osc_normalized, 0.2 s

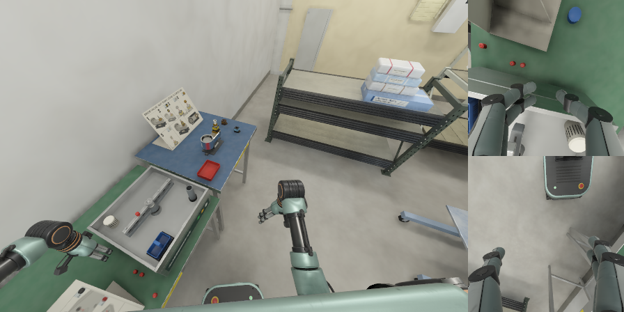R 395 -213 954, 0 0 -100, 0 100 0, 126, tips 0 -75 146, 12 74 147, -12 74 147. L 308 511 938, -2 -1 -100, 27 96 -1, 31, tips 0 24 145, 12 -23 146, -12 -23 147. Base. Camera 131 -3 1661, 67 -5 -74, -7 -100 0

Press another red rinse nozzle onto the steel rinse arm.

[0.000, 0.000, 0.000, 0.000, 0.000, 0.000, -1.00, 0.000, 0.000, 0.000, 0.000, 0.000, 0.000, 0.000, 0.000, 0.000, -0.037, -0.039, -0.179, 0.007, -0.022, -0.137, 0.51, 0.000, 0.000, 0.000, 0.000, 0.000, 0.000, 0.000, 0.000, 0.000, 0.000, 0.000, 0.000]
